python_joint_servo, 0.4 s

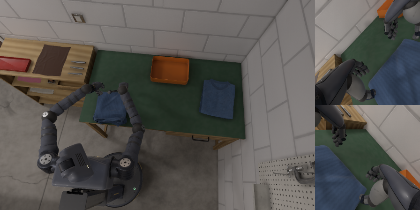R joints 55 7 -36 64 27 -76 14, 698 -77 891, -7 -2 -100, 96 27 -7, 52, tips 15 13 124, 21 80 125, 4 80 125, -12 81 121, -28 82 110. L joints 74 26 -80 71 58 -59 35, 685 114 890, -7 1 -100, -97 25 7, 52, tips 15 -13 124, 21 -81 125, 4 -81 125, -12 -81 122, -27 -82 109. Torso joints 688. Base. Camera 25 -410 2361, 36 2 -93, 7 -100 0
right.servo_j([0.961, 0.127, -0.635, 1.122, 0.470, -1.328, 0.247])
right.gripper.move(0.052)
right.move_thumb(0.015, 0.013, 0.124)
right.move_index(0.021, 0.080, 0.125)
right.move_middle(0.004, 0.080, 0.125)
right.move_ring(-0.012, 0.081, 0.121)
right.move_little(-0.028, 0.082, 0.110)
left.servo_j([1.298, 0.456, -1.403, 1.238, 1.013, -1.038, 0.606])
left.gripper.move(0.052)
left.move_thumb(0.015, -0.013, 0.124)
left.move_index(0.021, -0.081, 0.125)
left.move_middle(0.004, -0.081, 0.125)
left.move_ring(-0.012, -0.081, 0.122)
left.move_little(-0.027, -0.082, 0.109)
torso.move(0.688)
base.move(0.000, 0.000, 0.000)

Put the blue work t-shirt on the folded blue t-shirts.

right.servo_j([1.007, 0.051, -0.644, 0.841, 0.474, -1.186, 0.169])
right.move_thumb(0.015, 0.014, 0.124)
right.move_index(0.021, 0.079, 0.125)
left.servo_j([1.252, 0.340, -1.401, 0.989, 1.056, -0.978, 0.467])
left.gripper.move(0.053)
left.move_thumb(0.015, -0.014, 0.124)
left.move_index(0.021, -0.080, 0.126)
left.move_middle(0.004, -0.080, 0.124)
left.move_ring(-0.012, -0.080, 0.122)
